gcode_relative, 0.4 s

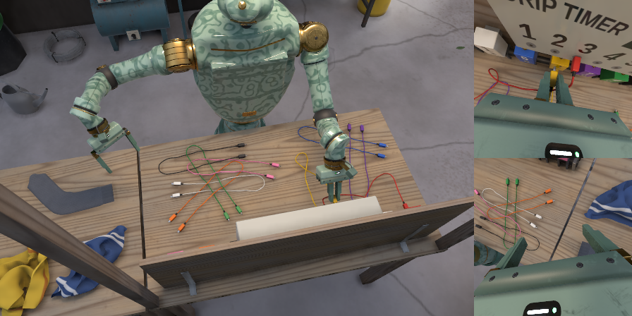R 340 -491 264, 42 30 -86, 58 -82 0, 110. L 600 200 213, 58 0 -82, 1 -100 2, 13. Base. Camera 1003 -201 1320, -49 8 -87, 19 98 -1

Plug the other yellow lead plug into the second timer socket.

T2 G91 G1 X22.9 Y5.0 Z2.1 A0.0 B0.0 C0.0 S0.0
